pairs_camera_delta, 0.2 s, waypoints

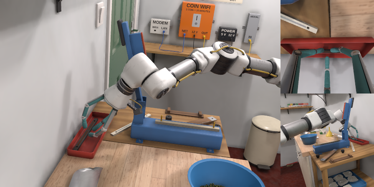R -169 122 1011, -59 67 45, -57 5 -82, 25, tips 0 -19 199, 17 9 199, -17 10 200. Camera 545, 8 -92 -39

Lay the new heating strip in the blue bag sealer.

position x=+15 y=-24 z=-25 rotation rx=-0.6 ry=-0.3 rz=-0.6 grip=+1 thumb thumb_x=+0 thumb_y=+1 thumb_z=+0 index index_x=+0 index_y=+0 index_z=+0 middle middle_x=+0 middle_y=+0 middle_z=+0
